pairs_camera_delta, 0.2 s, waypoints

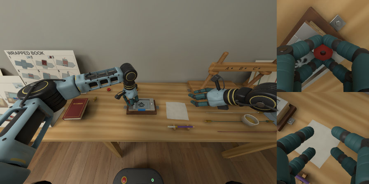R 288 25 469, -35 5 94, 87 -36 34, 24, tips 19 -20 131, 19 20 131, -19 20 131, -19 -20 131. L -46 64 576, 0 69 72, -67 -53 51, 0, tips 19 6 129, 19 -7 130, -19 -5 130, -19 6 131. Base. Head 0 46. Camera 1336, 0 -69 -72

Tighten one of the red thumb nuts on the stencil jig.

R: position x=+0 y=+0 z=+0 thumb thumb_x=+0 thumb_y=+0 thumb_z=+0 index index_x=+0 index_y=+0 index_z=+0 middle middle_x=+0 middle_y=+0 middle_z=+0 ring ring_x=+0 ring_y=-1 ring_z=+0 | L: position x=+0 y=-1 z=-1 rotation rx=+0.0 ry=+26.0 rz=+27.0 thumb thumb_x=-1 thumb_y=-7 thumb_z=-4 index index_x=+0 index_y=+16 index_z=-8 middle middle_x=+0 middle_y=+16 middle_z=-9 ring ring_x=+0 ring_y=-19 ring_z=-10 | base forward=+0 left=+0 turn_left=+0.0
